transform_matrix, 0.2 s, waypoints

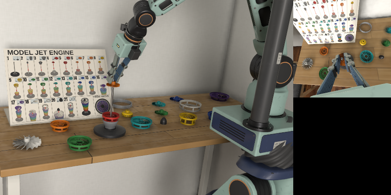R 377 411 980, 48 11 -87, 24 -97 1, 16. Base. Camera -768 911 1300, 83 -47 -30, -46 -88 10
matrix: 0.841 0.240 0.484 0.377 0.215 -0.971 0.107 0.411 0.496 0.015 -0.868 0.980; gripper: 0.016
base: 0.000 0.000 0.000

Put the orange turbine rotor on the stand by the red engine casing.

matrix: 0.836 0.248 0.489 0.377 0.219 -0.969 0.116 0.411 0.502 0.010 -0.865 0.939; gripper: 0.000
